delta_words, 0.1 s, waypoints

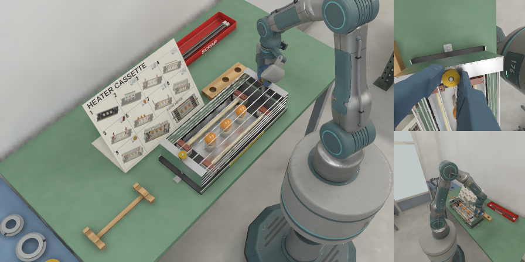R 242 1219 1089, 4 99 -11, 36 -12 -93, 28. Base. Camera 1347, -1 82 58, 100 2 0

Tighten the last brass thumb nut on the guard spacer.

R left 12 down 2 away 2 cw 57 tipleft 1 close 9 B500500500
